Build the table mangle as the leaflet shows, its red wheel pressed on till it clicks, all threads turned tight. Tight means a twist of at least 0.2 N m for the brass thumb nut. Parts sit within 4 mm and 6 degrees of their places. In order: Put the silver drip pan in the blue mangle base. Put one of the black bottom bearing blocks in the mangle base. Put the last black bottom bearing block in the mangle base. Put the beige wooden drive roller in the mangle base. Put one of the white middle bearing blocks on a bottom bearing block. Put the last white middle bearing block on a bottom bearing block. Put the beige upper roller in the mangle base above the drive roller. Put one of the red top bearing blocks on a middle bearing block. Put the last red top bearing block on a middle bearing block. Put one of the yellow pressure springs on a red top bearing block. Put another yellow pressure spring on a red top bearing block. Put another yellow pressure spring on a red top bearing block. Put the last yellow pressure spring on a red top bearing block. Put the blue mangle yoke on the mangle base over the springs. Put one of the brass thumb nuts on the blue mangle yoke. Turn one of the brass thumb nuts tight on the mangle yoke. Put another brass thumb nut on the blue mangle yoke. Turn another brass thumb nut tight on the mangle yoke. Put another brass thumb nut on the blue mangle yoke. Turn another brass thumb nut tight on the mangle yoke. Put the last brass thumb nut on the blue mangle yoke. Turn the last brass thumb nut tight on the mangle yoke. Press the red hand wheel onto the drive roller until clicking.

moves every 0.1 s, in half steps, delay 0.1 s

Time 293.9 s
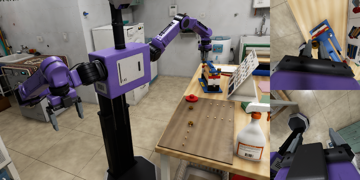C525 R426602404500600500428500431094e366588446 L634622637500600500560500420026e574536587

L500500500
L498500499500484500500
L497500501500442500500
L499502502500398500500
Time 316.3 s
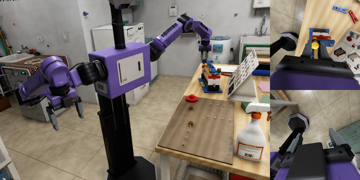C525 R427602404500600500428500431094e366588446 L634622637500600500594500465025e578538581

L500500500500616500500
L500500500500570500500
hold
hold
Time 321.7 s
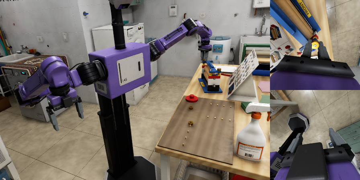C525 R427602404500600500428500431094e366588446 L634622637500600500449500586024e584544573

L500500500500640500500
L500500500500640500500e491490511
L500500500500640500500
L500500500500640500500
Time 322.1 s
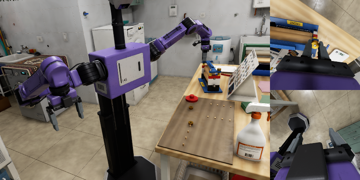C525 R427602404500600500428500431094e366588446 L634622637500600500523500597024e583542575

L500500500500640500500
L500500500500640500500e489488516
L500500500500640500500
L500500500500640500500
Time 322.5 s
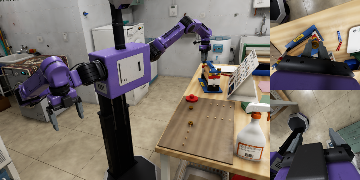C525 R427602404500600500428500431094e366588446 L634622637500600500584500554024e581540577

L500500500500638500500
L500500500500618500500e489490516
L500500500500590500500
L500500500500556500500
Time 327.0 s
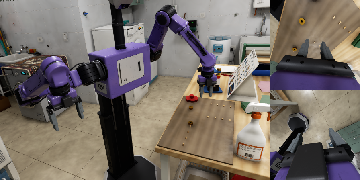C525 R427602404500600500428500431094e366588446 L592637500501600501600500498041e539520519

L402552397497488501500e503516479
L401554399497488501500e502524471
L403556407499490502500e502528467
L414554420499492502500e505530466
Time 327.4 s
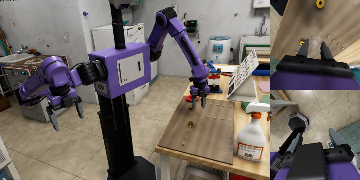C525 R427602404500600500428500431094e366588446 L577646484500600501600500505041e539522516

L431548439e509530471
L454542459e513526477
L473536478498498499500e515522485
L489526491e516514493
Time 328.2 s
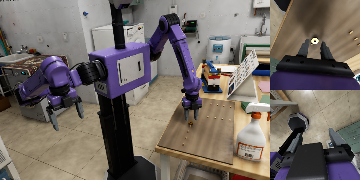C525 R427602404500600500428500431094e366588446 L565656474501600500600499508041e542529510

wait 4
L502500501
hold
hold
L500514500
L500528500499500502500
L500538500
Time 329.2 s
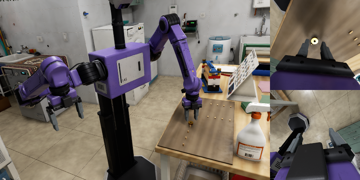C525 R427602404500600500428500431094e366588446 L566656474500600500600500508041e542529510

L501540498
L500534500
L500524500
hold
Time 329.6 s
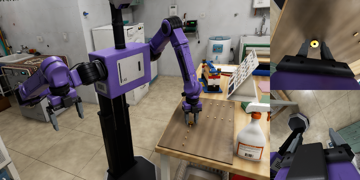C525 R427602404500600500428500431094e366588446 L566662473500600500600500508041e545533507

hold
L500502500
L500502500500500500475
hold
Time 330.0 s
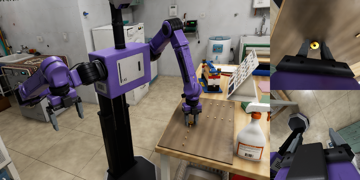C525 R427602404500600500428500431094e366588446 L566664473500600500600500508041e545534506

hold
hold
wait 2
L502480501
L504462505500496500500
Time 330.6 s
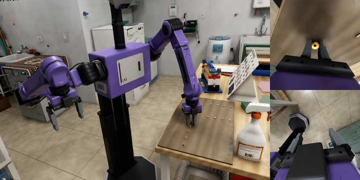C525 R427602404500600500428500431094e366588446 L566664473500600500600500508025e545534506

L525444521500486500500
L547436542500474500500
L573432566500462500500
L588432581502456501500
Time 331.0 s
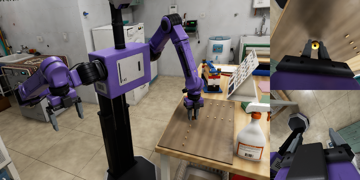C525 R426602403500600500428500431094e366588446 L570656477500600499599500516025e545529511

L595434592502452501500
L598436596502450501500
L595438601500450500500e515466563
L594440603500450500500
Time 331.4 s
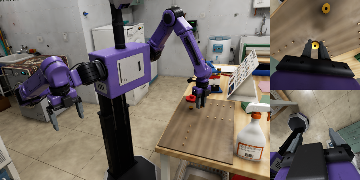C525 R427602404500600500428500431094e366588446 L585645491499600499591501541025e549522522

L592442606500450500500
L593444609502450501500
L592444611503448499500
L588444613503448499500
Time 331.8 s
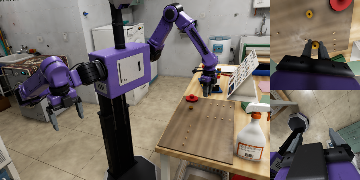C525 R427602404500600500428500431094e366588446 L599636508499600499576501564025e551517532

L584444616501448498500
L581446618501450498500
L580446620501450498500
L578448623503450499500
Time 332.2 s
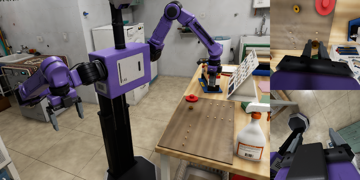C525 R427602404500600500428500431094e366588446 L612627526500600499556501583025e553515540

L575448624503450499500
L571450627502450501500
L568450629500450500500e524508534
L564452632501450498500e527510533
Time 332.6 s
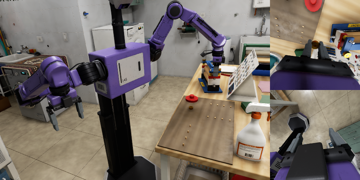C525 R427602404500600500428500431094e366588446 L623619546500600499531501595025e555514547

L560454634501450498500
L558456635503450499500
L554458638502450501500
L550460640502450501500
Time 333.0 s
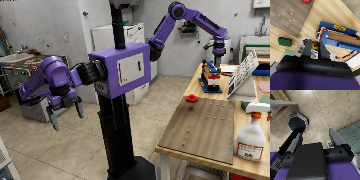C525 R427602404500600500428500431094e366588446 L633612567500600499504501600025e560516553

L546462643501450498500
L542464642501450498500
L539468643501450498500
L537472644503448499500
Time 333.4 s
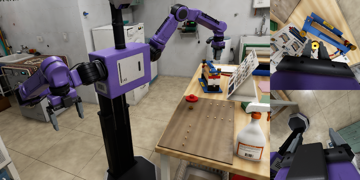C525 R427602404500600500428500431094e366588446 L640606589500600499476501597025e566520562

L533476647502450501500
L529482649502450501500
L526492650501450498500
L521504647501450498500
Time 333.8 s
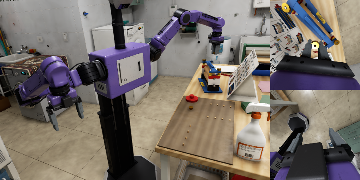C525 R427602404500600500428500431094e366588446 L645602612500600499450500587025e572527573

L516522628501458498500
L511536600501466498500
L508542564503478499500
L504540534
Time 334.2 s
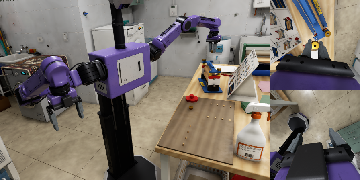C525 R427602404500600500428500431094e366588446 L647605632500600499432501573025e577539586

L502530513
L501520503
hold
hold
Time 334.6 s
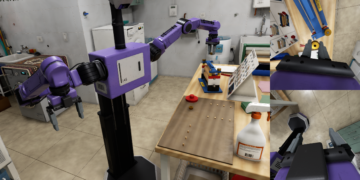C525 R427602404500600500428500431094e366588446 L648610635500600500429500571025e579543588

hold
hold
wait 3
L498498499
hold
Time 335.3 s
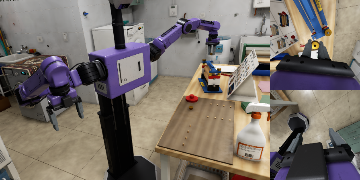C525 R427602404500600500428500431094e366588446 L648611635500600500430500571025e579543588

hold
hold
L500514500
L500528500
L500538500
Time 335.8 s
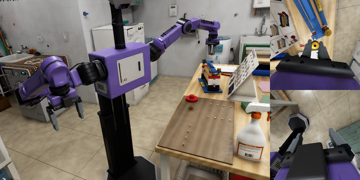C525 R427602404500600500428500431094e366588446 L648611635500600500430500571025e579543588

L500536500498500499500
L500530500
L498526499
L498522499
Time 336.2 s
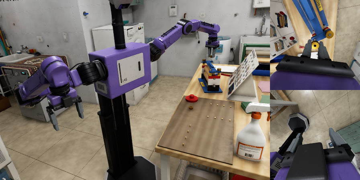C525 R427602404500600500428500431094e366588446 L648616635500600500430500571025e580545588

L498522499
L500520500
L500522500
hold
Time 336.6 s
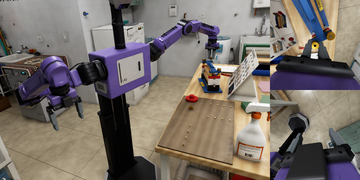C525 R427602404500600500428500431094e366588446 L648620635501600500430501571025e580546589

L500508500
hold
hold
hold
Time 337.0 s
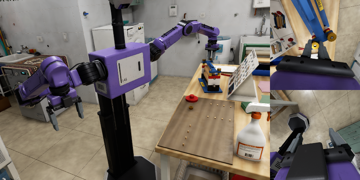C525 R427602404500600500428500431094e366588446 L648622635501600500430501571024e580547589

L500502500500544500500
L500502500500588500500
L500502500500624500500
L500502500500638500500e495500509
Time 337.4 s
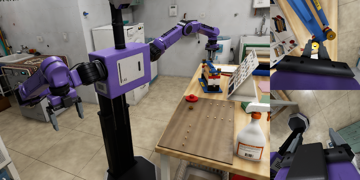C525 R427602404500600500428500431094e366588446 L648622635501600500443501582024e580546590

L500502500501642498500
L500502500501642498500e501500498
L500502500501642498500
L500504500502642501500e503502495
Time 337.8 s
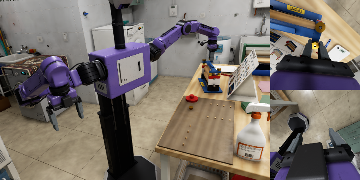C525 R427602404500600500428500431094e366588446 L648622635501600499515500599024e579546591

L500504500502644501500
L500504500503644499500e503498495
L500504500501644498500e502500497
L500504500501642498500e504500493
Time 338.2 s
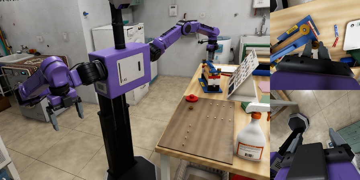C525 R427602404500600500428500431094e366588446 L648622635500600499580500559024e579546591

L500504500501642498500
L500504500503644499500e501498498
L500504500501644498500
L500504500501644498500
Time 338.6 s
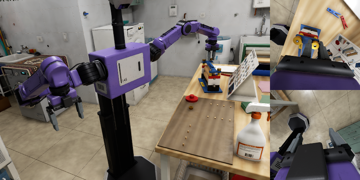C525 R427602404500600500428500431094e366588446 L648622635500600499599500486024e579546591

L500504500501642498500
L500504500501636498500
L500504500500600500500
L500504500500558500500
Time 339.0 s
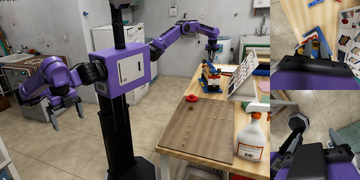C525 R427602404500600500428500431094e366588446 L648622635500600500560500420024e578546594

hold
hold
hold
hold
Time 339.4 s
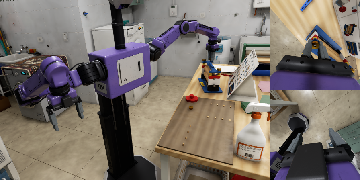C525 R427602404500600500428500431094e366588446 L648622635500600500538500408024e577546595

L500500500
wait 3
L500500500500500500510
L500500500500500500509
hold
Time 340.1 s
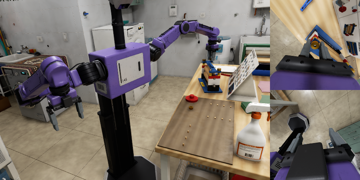C525 R427602404500600500428500431094e366588446 L648622635500600500538500408034e577546595

hold
L500500500500482500500
L500502500500440500500e512502482
L500504500500396500500
L500502500500366500500
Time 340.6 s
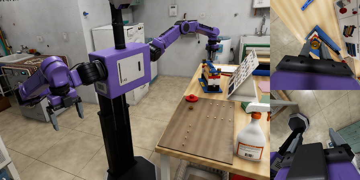C525 R427602404500600500428500431094e366588446 L648622635500600500546500411033e577546594

L500500500500354500500e516502472
L500500500498350499500
L499500502498350499500
L500500500498350499500
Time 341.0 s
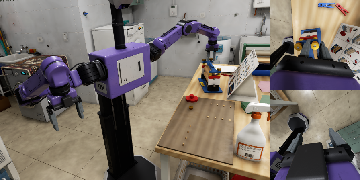C525 R427602404500600500428500431094e366588446 L648622635500600500594500467033e580546590

L500500500499350502500e514510478
L501500498499348502500
L500500500499348502500
L500500500500348500500
